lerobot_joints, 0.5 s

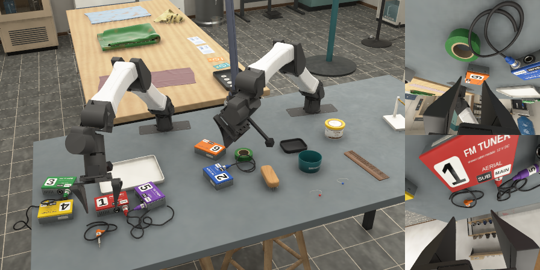R joints -25 45 60 41 76 -20, 578 -516 66, 60 -2 -80, 2 100 -1, 75. L joints 48 49 49 82 52 -90, 326 -95 65, -45 -41 -79, 67 -74 0, 45. Camera 1529 -363 831, -85 12 -51, 17 99 -4
{"right_j1.pos": -25.3, "right_j2.pos": 44.5, "right_j3.pos": 59.8, "right_j4.pos": 41.3, "right_j5.pos": 76.2, "right_j6.pos": -20.1, "right_grip.pos": 100, "left_j1.pos": 47.7, "left_j2.pos": 49.4, "left_j3.pos": 49.0, "left_j4.pos": 81.8, "left_j5.pos": 52.4, "left_j6.pos": -90.2, "left_grip.pos": 59}

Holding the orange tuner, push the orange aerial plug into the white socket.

{"right_j1.pos": -25.4, "right_j2.pos": 53.5, "right_j3.pos": 43.1, "right_j4.pos": 46.6, "right_j5.pos": 78.1, "right_j6.pos": -17.4, "right_grip.pos": 100, "left_j1.pos": 47.7, "left_j2.pos": 49.4, "left_j3.pos": 49.0, "left_j4.pos": 81.8, "left_j5.pos": 52.4, "left_j6.pos": -90.2, "left_grip.pos": 59}
